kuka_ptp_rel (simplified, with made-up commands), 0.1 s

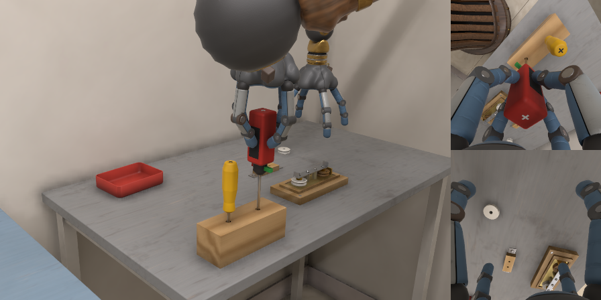R joints 107 97 -136 117 72 -45 -91, 268 -650 119, 0 0 -100, -26 96 0, 195, tips 0 -110 179, 109 0 179, 0 109 179, -109 0 179. L joints 13 66 -94 115 66 -96 -34, 448 -124 232, 0 0 -100, 71 71 0, 36, tips 0 27 179, 27 0 179, 0 -29 179, -28 0 179. Torso joints 516. Base. Camera 496 803 519, 2 -95 -32, -100 -3 2

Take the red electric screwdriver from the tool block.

L: PTP_REL {A1 -0.88, A2 0.32, A3 0.71, A4 -0.12, A5 0.55, A6 -0.44, A7 0.56}
L: GRIP(20.9)
L: SET_thumb({thumb_x 0.0, thumb_y -1.0, thumb_z -1.0})
L: SET_index({index_x -2.1, index_y 0.0, index_z -1.0})
L: SET_middle({middle_x -0.2, middle_y 1.2, middle_z -1.0})
L: SET_ring({ring_x 1.1, ring_y -0.8, ring_z -2.0})
